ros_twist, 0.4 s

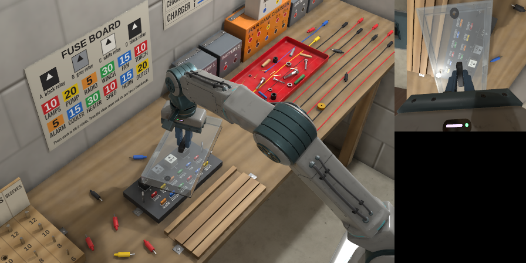R 645 -57 149, 0 0 -100, 97 24 0, 14. Base. Camera 124 705 1150, 37 -59 -72, -84 -54 1

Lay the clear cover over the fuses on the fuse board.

twist: {linear: {x: 0.027, y: 0.067, z: -0.091}, angular: {x: 0.02, y: 0.00, z: -0.70}}
gripper: {position: 0.000}
cmd_vel: {linear: {x: 0.000, y: 0.000}, angular: {z: 0.000}}
